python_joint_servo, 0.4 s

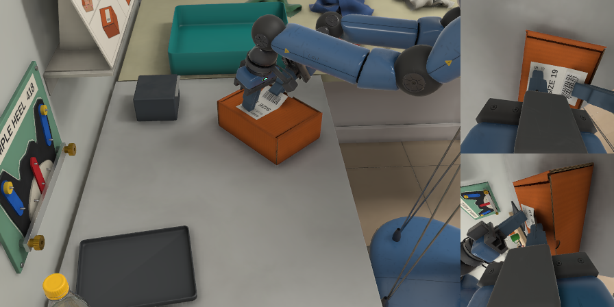R joints 3 0 93 51 -59 26, 568 -90 96, 58 64 -50, -33 -37 -87, 0. L joints -22 33 65 4 -83 -20, 634 -28 96, 22 -16 -96, -67 -74 -2, 0. Torso joints 722. Base. Camera 538 1001 826, 11 -75 -65, -99 -11 -3
right.servo_j([0.048, 0.008, 1.627, 0.896, -1.026, 0.451])
right.gripper.move(0.000)
left.servo_j([-0.388, 0.574, 1.141, 0.071, -1.450, -0.351])
left.gripper.move(0.000)
torso.move(0.722)
base.move(0.000, 0.000, 0.000)

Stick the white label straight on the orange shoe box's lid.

right.servo_j([0.052, 0.008, 1.632, 0.893, -1.035, 0.451])
left.servo_j([-0.358, 0.592, 1.098, 0.087, -1.429, -0.376])
